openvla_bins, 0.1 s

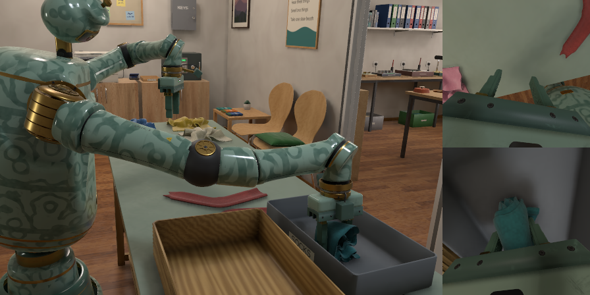R 250 220 880, 3 98 18, 95 -9 31, 47. L -163 -118 1334, -2 96 28, -20 27 -94, 60. Base. Camera 469, 2 -96 -28

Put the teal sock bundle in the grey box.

128 127 128 128 128 128 135 128 128 128 128 128 128 138 128 128 128
